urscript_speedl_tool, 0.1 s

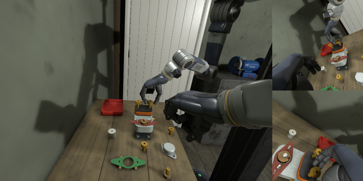R 88 293 566, 0 100 0, -98 0 18, 28, tips 15 25 124, 24 68 125, 6 69 125, -10 40 66, -22 39 59. L 126 209 277, -17 95 27, 50 31 -81, 55, tips 15 -12 124, 24 -82 125, 6 -82 126, -10 -40 66, -21 -39 60. Base. Camera 430, 2 39 92, 100 -6 0

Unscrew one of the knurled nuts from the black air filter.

speedl(in_tool([0.002, 0.003, -0.003, 0.00, 0.01, 2.05]), a=5) # right
rq_move(182) # right
set_thumb([-0.001, 0.013, 0.000]) # right
set_index([0.000, 0.000, 0.000]) # right
set_middle([0.000, -0.011, 0.000]) # right
set_ring([0.000, 0.000, 0.000]) # right
set_little([0.000, 0.000, 0.000]) # right
speedl(in_tool([-0.004, 0.002, 0.002, 0.00, 0.00, 0.00]), a=5) # left
rq_move(108) # left
set_thumb([0.000, 0.000, 0.000]) # left
set_index([0.000, 0.000, 0.000]) # left
set_middle([0.000, 0.000, 0.000]) # left
set_ring([0.000, 0.000, 0.000]) # left
set_little([0.000, 0.000, 0.000]) # left
set_base([0.000, 0.000, 0.00])
